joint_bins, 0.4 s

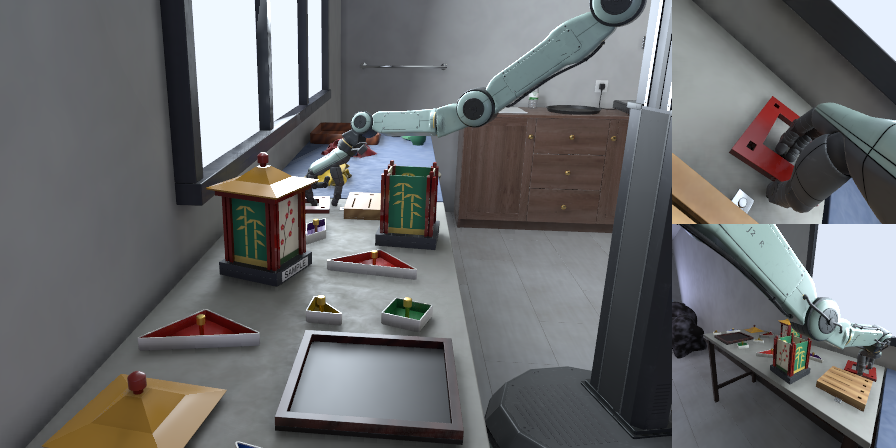R joints 35 44 40 21 -53 -35, 731 -372 19, 0 0 -100, 99 -14 0, 42, tips 19 26 149, 31 87 150, 8 86 150, -13 48 80. Torso joints 668. Base. Camera 943 1405 515, -13 -94 -30, -99 14 0

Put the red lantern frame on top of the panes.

128 129 125 128 130 127 67 128 132 128 128 123 128 128 123 128 128 128 128 128 128 128 128
